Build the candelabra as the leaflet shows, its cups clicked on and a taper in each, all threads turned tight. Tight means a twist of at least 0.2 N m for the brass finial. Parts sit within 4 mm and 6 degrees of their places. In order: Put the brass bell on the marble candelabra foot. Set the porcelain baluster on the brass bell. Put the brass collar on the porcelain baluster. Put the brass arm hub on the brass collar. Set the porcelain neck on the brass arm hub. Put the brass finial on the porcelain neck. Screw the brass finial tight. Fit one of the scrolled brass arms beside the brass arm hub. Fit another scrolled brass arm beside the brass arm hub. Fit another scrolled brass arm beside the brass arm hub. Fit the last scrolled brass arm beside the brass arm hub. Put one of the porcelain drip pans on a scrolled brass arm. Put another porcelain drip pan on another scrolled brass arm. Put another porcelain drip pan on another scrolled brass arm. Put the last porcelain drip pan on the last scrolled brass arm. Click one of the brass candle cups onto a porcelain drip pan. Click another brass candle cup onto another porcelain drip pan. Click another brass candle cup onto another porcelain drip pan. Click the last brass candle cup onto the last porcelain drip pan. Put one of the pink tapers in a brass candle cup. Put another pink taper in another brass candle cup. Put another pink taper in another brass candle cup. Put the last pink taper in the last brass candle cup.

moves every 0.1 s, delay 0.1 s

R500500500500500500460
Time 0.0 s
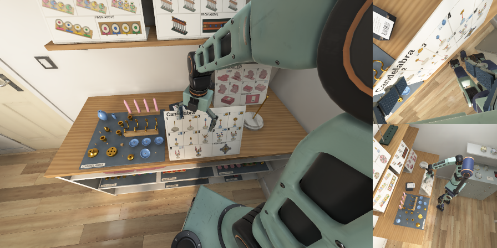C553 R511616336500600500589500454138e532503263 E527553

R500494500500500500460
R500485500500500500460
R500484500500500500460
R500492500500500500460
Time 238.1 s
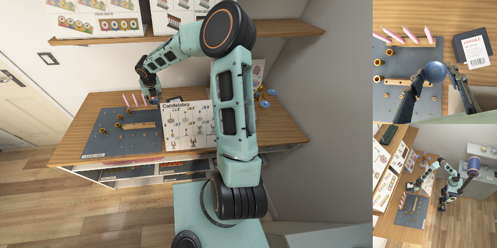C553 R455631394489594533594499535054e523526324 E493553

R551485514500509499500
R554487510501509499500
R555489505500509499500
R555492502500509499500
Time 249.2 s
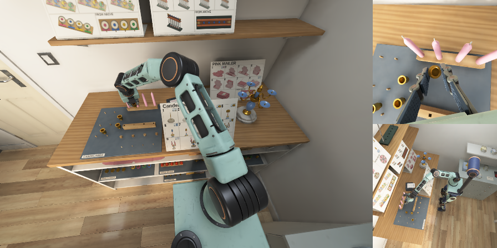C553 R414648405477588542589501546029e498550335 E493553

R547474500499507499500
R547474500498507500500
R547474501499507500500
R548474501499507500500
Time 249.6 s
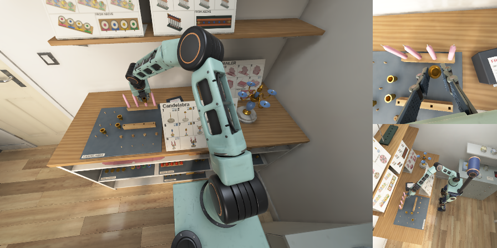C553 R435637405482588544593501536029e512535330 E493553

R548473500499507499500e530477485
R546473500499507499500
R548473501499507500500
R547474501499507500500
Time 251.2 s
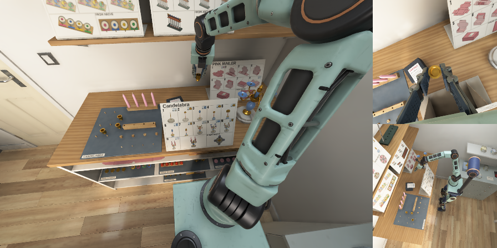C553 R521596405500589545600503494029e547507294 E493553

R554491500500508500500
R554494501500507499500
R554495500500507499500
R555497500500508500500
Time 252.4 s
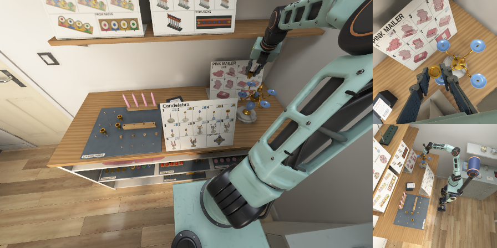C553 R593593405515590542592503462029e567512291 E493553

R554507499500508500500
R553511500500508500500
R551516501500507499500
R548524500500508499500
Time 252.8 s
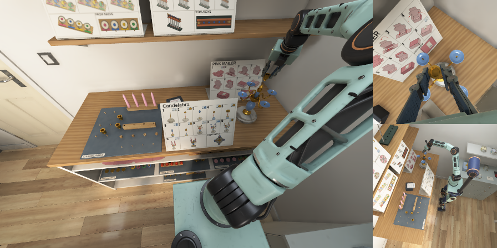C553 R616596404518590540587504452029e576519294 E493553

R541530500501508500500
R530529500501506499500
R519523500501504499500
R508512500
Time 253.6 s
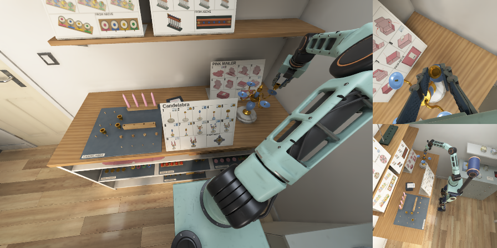C553 R636611404523590538581504441029e585529300 E493553

R498512500
R498513500e505504500
R499510500
R500508499
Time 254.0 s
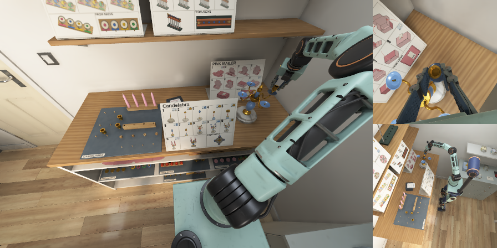C553 R636615404523590538581504441029e586530300 E493553

R500507500
hold
hold
hold
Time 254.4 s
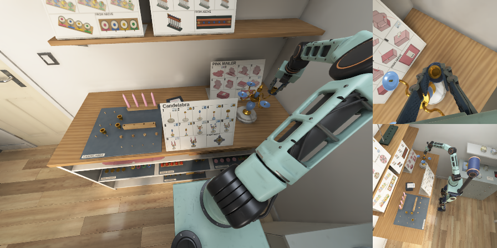C553 R636618404523590538581504441029e587531300 E493553

R499503500
R499506500
R499508500
R499511500499500501500
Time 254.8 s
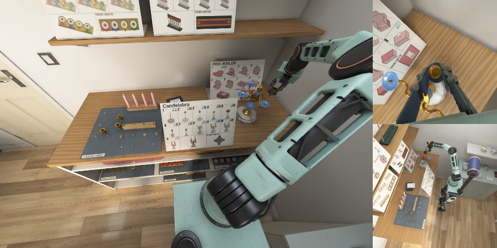C553 R636619405524589538581504441029e586531301 E493553

R498513500
R498515499
hold
R497514499
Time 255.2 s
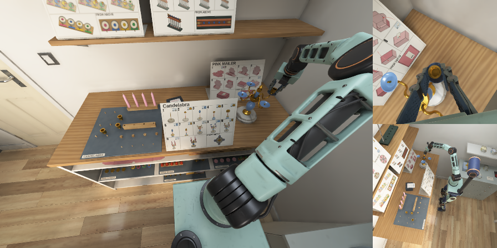C553 R637620405524589539581504441029e587531301 E493553

hold
hold
R496508500
R496504500
R497501500
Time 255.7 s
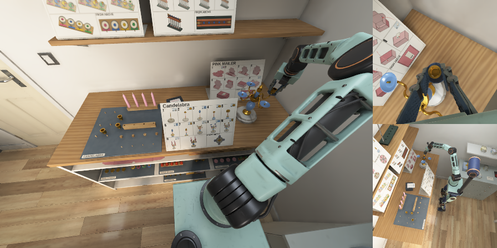C553 R637620405524589538581503441029e587531301 E493553

R497500500499500501516
R497500500
hold
R501499500
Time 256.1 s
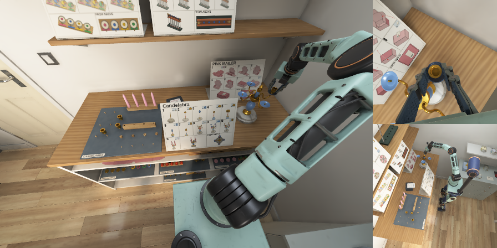C553 R636619404524590537581503441039e586531301 E493553

hold
R500500500
hold
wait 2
R497488495500500500506
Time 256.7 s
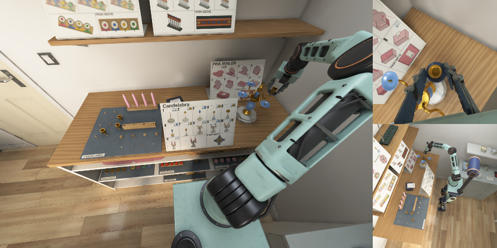C553 R636619404523590537581504441045e586531301 E493553

R492474491500499500500
R484462490500497500500
R477458492500494500500
R469460494500492500500
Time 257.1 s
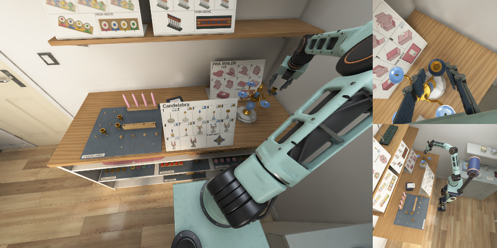C553 R632609401523590538582504443051e583525297 E493553

R461465496500490500500e486482483
R455477497499490500500
R449488499499490501500
R446499499500490501500
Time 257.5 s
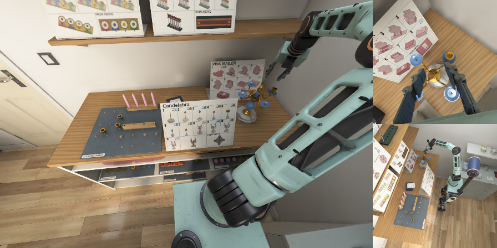C553 R616594399518589541589503454051e575516289 E493553

R447506499500490500500
R447509498500490500500
R447510499500491500500e487492495
R446510499500491501500
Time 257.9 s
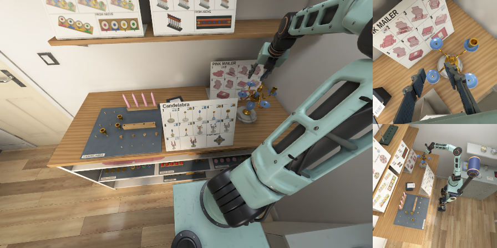C553 R593596399512589543595503468051e567510285 E493553

R447510498500491501500
R447510498500491500500
R447510498499491500500
R448510499499491500500
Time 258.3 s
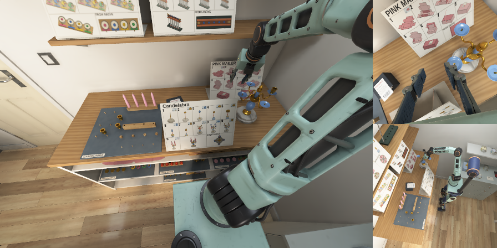C553 R569600398506589545598503481051e560507285 E493553

R448510499500492501500e491499504
R447510498500492501500e492499505
R446510498500491500500e491499507
R447510499500491500500
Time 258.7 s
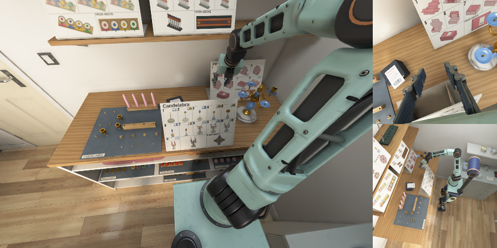C553 R545605397500589545600503494051e555506287 E493553

R447510498500491500500
R447510498500491500500
R447509498500491501500
R446510498500491501500
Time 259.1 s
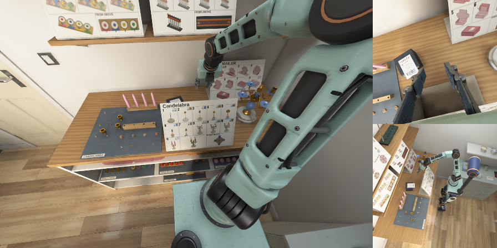C553 R522609397495589545600502507051e550507291 E493553

R447511498501491500500e491506517
R447511497501491500500
R448511496500491501500
R447512496500491501500
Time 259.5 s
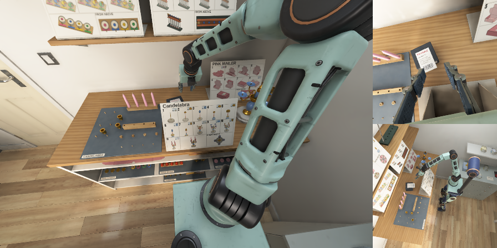C553 R499614396489589544598501521051e545509299 E493553

R448513495500491500500
R449514494500491500500
R448515493501491500500
R449516492501491500500e481512519
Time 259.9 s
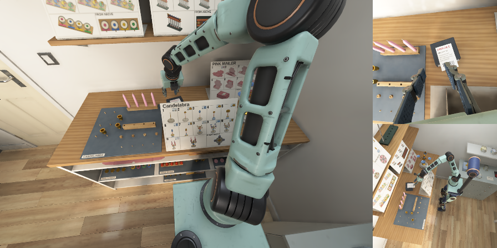C553 R476620394483589542594502534051e537513308 E493553

R449516491501491500500
R450517490500491501500
R449517489500491501500
R451519489501491500500
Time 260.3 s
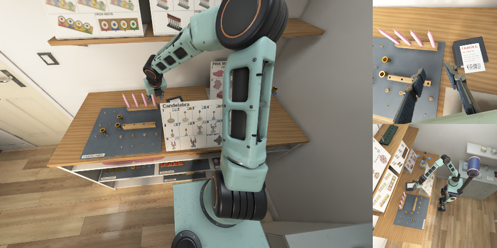C553 R453627390478589540589501546051e527518316 E493553

R451519488501490500500
R452519488501491501500e475519515
R453520487501492501500
R453522485500491500500
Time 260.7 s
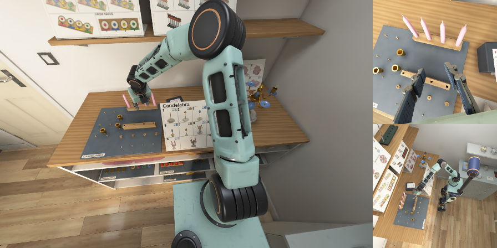C553 R432635385473589537581501558051e515526323 E493553

R454522485500491500500
R454522485501491501500
R454523484501491501500
R455523484501491501500
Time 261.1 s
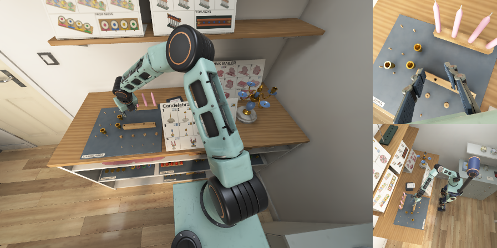C553 R411645379468589533573500569051e502536328 E493553

R457522485501492501500e474528506
R465518487500493501500e479525505
R475513491500495501500e484518501
R487506495e492509500
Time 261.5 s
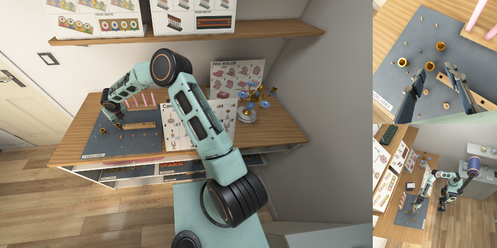C553 R392655372464589529564501577051e490549330 E493553

hold
hold
R500500500500500500500
R500500500
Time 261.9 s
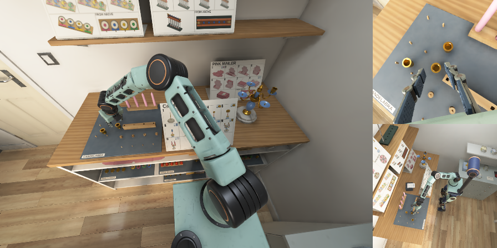C553 R389656371463588529562501578051e488551330 E493553

R500502500
R498510502
R496519503
R495521504
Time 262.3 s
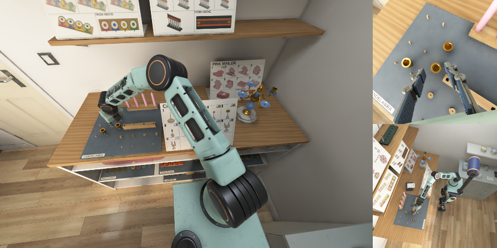C553 R388658372463588528562501579051e487552330 E493553

R496519504501500500500
R496515503
R497513502
R499507502500500500500
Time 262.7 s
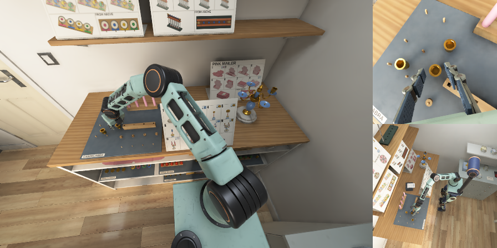C553 R387667373463588529562500579051e483558331 E493553

hold
hold
R500499500500500500468
hold
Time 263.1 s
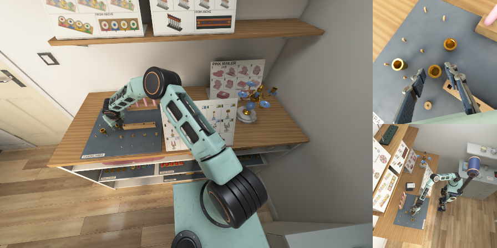C553 R386668373463588529562500579051e483560331 E493553

hold
hold
hold
hold
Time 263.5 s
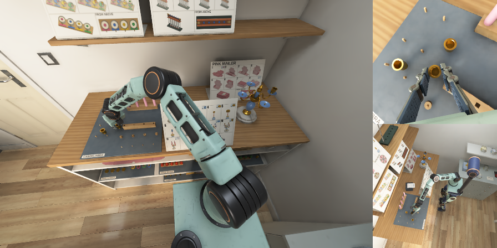C553 R386668374463588529562500579029e483560331 E493553

hold
hold
R500492500
R500482501
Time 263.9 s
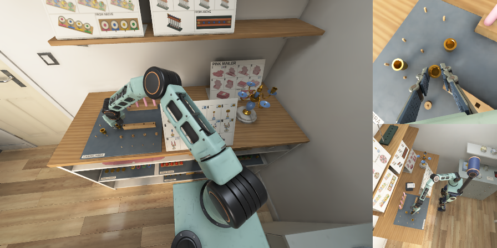C553 R386668373463589529562500579029e483560331 E493553

R504470503500501500500
R510462506500503500500
R519457510500506500500e520473498
R528458513500508499500e524472498
